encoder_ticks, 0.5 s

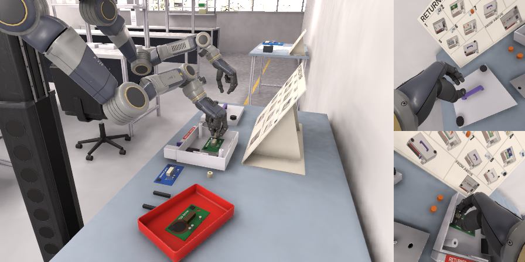R joints -18 44 -55 61 -4 -87 86, 518 85 40, 4 -2 -100, 94 -34 4, 6, tips 15 37 124, 24 59 126, 6 58 125, -11 43 56, -22 42 51. L joints 61 46 -57 81 50 -71 -17, 558 355 127, 0 0 -100, -97 26 0, 16, tips 15 -32 124, 24 -62 126, 6 -62 125, -10 -40 66, -21 -39 60. Torso joints 680. Base. Camera 504 -794 447, -6 91 -42, 100 7 1
1841,2551,1418,2743,1999,1062,3022,6,15,37,124,24,59,126,6,58,125,-11,43,56,-22,42,51,2746,2575,1402,2970,2615,1240,1855,16,15,-32,124,24,-62,126,6,-62,125,-10,-40,66,-21,-39,60,680,0,0,2048

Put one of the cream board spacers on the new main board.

1838,2543,1417,2728,1993,1080,3031,0,16,48,120,22,52,123,6,54,123,-11,44,56,-21,41,52,2746,2576,1402,2970,2615,1240,1855,16,15,-31,124,24,-62,126,6,-62,125,-10,-40,66,-21,-39,60,680,0,0,2048
